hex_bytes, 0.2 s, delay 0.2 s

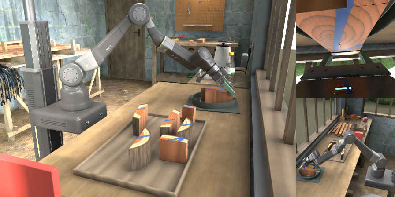R 412 325 1198, 68 71 -18, 25 0 97, 79. Base. Camera 402, 0 29 96, 100 0 0

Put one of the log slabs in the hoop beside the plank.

80A8047FD8008008005FF800800800
